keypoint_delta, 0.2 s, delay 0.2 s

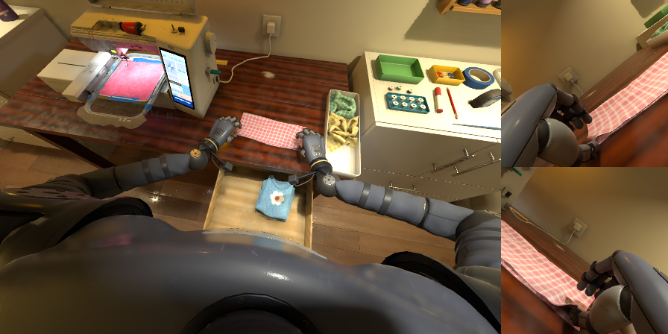R 192 570 373, -11 75 66, -8 -66 74, 25, tips 15 27 125, 21 67 125, 4 66 125, -12 67 122, -27 69 109. L -57 570 425, 34 75 57, -39 66 -65, 25, tips 15 -26 125, 21 -66 125, 4 -67 125, -12 -67 122, -28 -69 109. Base. Camera 802, 0 91 42, 100 0 0

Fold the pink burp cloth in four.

R503488486502507490500494506t499490501i500500500m500500500r500500500l500500500 L492484490497503496501498502t499503500i500500500m500500500r500499500l500500500 B500500500
